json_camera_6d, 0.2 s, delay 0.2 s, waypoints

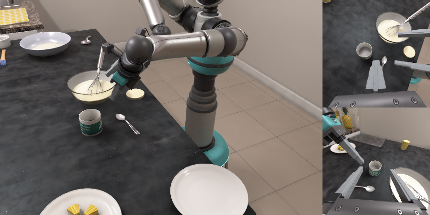R -149 -98 960, -66 71 -27, -70 -43 57, 80. L -149 -36 901, -40 48 78, 48 -61 63, 0. Camera 1467, 1 -83 -56
{"right": {"position": [-0.149, -0.098, 0.960], "rotation": [-0.290, -0.561, -0.775, -0.696, -0.433, 0.573], "gripper": 0.080}, "left": {"position": [-0.149, -0.036, 0.901], "rotation": [-0.777, -0.629, -0.011, 0.483, -0.608, 0.630], "gripper": 0.000}}

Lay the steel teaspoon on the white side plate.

{"right": {"position": [-0.149, -0.098, 0.961], "rotation": [-0.293, -0.555, -0.779, -0.705, -0.425, 0.568], "gripper": 0.080}, "left": {"position": [-0.143, -0.037, 0.902], "rotation": [-0.705, -0.708, -0.040, 0.553, -0.585, 0.594], "gripper": 0.000}}
